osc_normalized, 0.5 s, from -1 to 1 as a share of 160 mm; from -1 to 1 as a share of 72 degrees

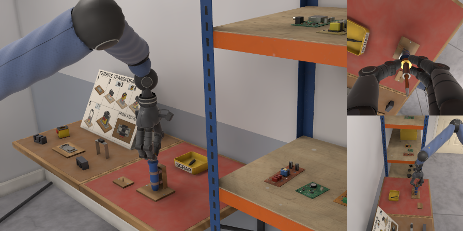R 698 -277 149, 0 0 -100, -83 -56 0, 13, tips 0 -19 175, 15 16 176, -15 17 176. Base. Camera 91 -1566 800, 45 83 -34, 87 -50 -7

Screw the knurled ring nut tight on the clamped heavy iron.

[0.001, -0.003, -0.009, -0.006, -0.001, -0.719, 1.00, 0.000, 0.000, 0.000, 0.000, 0.000, 0.000, 0.000, 0.000, 0.000, 0.000, 0.000, 0.000]
